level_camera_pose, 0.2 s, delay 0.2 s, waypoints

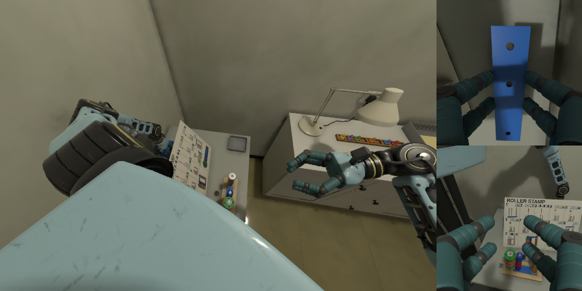R 201 362 133, -94 34 -3, -3 0 100, 32, tips 19 -24 131, 19 24 131, -19 24 131, -19 -24 131. L -325 784 443, 0 100 0, -97 0 24, 29, tips 19 23 129, 19 -22 130, -19 -23 130, -19 22 130. Base. Head 39 58. Camera 836, 0 85 53, 100 0 0
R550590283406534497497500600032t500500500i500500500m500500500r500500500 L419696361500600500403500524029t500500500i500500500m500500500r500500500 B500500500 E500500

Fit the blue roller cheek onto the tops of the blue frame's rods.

R550590283406534497497500600033r500500499 L422689372500600499403500524014t500475488i500540477m500540477r500461477 B500501499 E499500
